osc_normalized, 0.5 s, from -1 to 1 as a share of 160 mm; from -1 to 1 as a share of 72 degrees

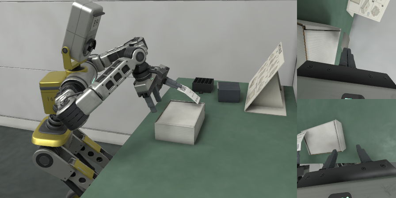R 409 -333 196, 33 11 -94, -29 -93 -21, 60. L 518 -87 169, 88 -27 -39, 37 -11 92, 0. Base. Camera 402 -1390 661, -2 92 -39, 100 0 -4

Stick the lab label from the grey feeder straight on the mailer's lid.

[0.003, -0.074, 0.002, 0.002, 0.001, -0.026, -0.08, -0.327, -0.505, -0.042, 0.007, 0.015, -0.031, 0.99, 0.000, 0.000, 0.000]
